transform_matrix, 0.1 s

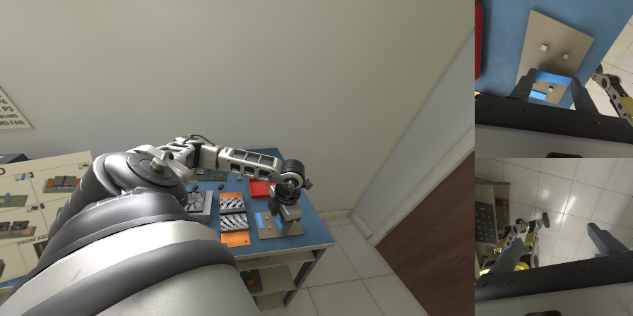R 280 -356 1143, 0 0 -100, 0 -100 0, 110. L 369 255 885, -1 0 -100, -30 -95 0, 59. Base. Head 57 36. Camera 88 74 1362, 44 68 -58, 84 -54 0
right matrix: 1.000 0.000 0.000 0.280 0.000 -1.000 0.000 -0.356 0.000 0.000 -1.000 1.143; gripper: 0.110
left matrix: 0.953 -0.303 -0.005 0.369 -0.303 -0.953 0.000 0.255 -0.005 0.002 -1.000 0.885; gripper: 0.059
base: 0.000 0.000 0.000
head: 1.000 0.620

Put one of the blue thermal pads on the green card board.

left matrix: 0.945 -0.328 -0.005 0.362 -0.328 -0.945 0.000 0.287 -0.005 0.002 -1.000 0.901; gripper: 0.057
head: 0.997 0.620
